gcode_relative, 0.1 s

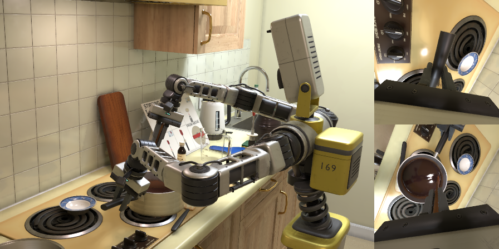R 486 194 239, 18 29 -94, 67 66 33, 9. L 465 402 93, 41 4 -91, 91 2 42, 23. Base. Camera -375 1341 673, 52 -81 -25, -83 -55 4

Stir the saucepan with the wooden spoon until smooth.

T1 G91 G1 X-2.2 Y-1.3 Z-1.5 A-0.2 B0.1 C0.0 S0.0
T2 G91 G1 X0.0 Y0.0 Z0.0 A0.0 B0.0 C0.0 S17.3
